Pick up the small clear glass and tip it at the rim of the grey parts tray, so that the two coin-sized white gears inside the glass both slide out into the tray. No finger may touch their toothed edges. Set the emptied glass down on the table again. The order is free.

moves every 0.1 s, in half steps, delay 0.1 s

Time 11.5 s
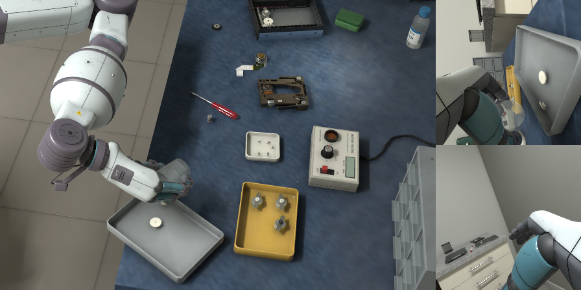C549 R333760372585548520539465415119t521486652i530630654m506630655e217837418 L492806493558557557427506568045t523477653i529411655m506412654e451775593

L508494537466488514500e441558546
L506494537466488514500
L506496537466488514500
L508496537466488514500
L508496539466488514500
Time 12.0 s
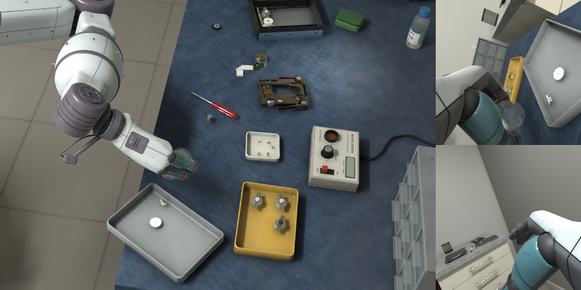C549 R333760372585548520539465415119t521486652i530630654m506630655e217837418 L493806502544580541419515557045t523477653i529411655m506412654e434792604

L508496539466488514500t499480496i500514497
L508498539466488514500
L508498539466488514500
L508498539466488514500e443552506
L506498539466488514500
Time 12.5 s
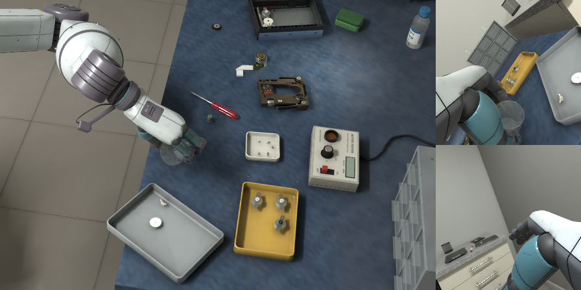C549 R333760372585548520539465415119t521486652i530630654m506630655e217837418 L494805510530593520412519543045t521477653i529411655m506412654e418809608

L508498539466488514500
L508500539466488516500
L508500539466488516500
L508500539466488514500
L506500539466488514500
